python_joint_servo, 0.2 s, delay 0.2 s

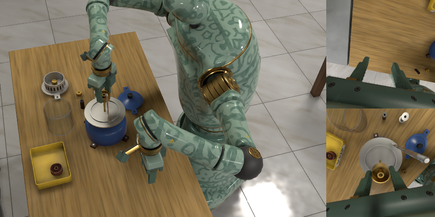R joints 128 3 -98 87 -100 102 -85, 486 53 208, 0 0 -100, -71 -71 0, 42. L joints 155 82 -113 110 161 -143 87, 427 442 270, 0 -1 -100, 2 -100 1, 55. Torso joints 170. Base. Camera 636 1118 1361, -22 -62 -75, -96 28 5
right.servo_j([2.237, 0.047, -1.714, 1.522, -1.748, 1.775, -1.478])
right.gripper.move(0.042)
left.servo_j([2.705, 1.436, -1.973, 1.913, 2.818, -2.502, 1.515])
left.gripper.move(0.055)
torso.move(0.170)
base.move(0.000, 0.000, 0.000)

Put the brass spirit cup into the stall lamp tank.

right.servo_j([2.226, 0.050, -1.721, 1.526, -1.754, 1.765, -1.474])
right.gripper.move(0.032)
